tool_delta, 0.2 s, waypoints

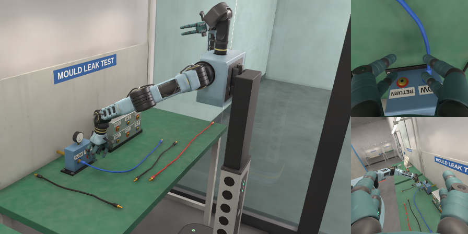R 109 278 2002, -66 7 -75, -72 23 66, 112, tips 19 -66 131, 19 66 131, -19 66 131, -19 -66 131. L -339 859 1533, -15 99 2, -55 -7 -83, 44, tips 18 30 131, 19 -30 131, -19 -31 131, -19 31 131. Base. Camera 948, 2 38 93, 100 -7 0

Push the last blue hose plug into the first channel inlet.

R500501500 L492440503497486519499t500500500i500500500m500499500r500500500 B500500500
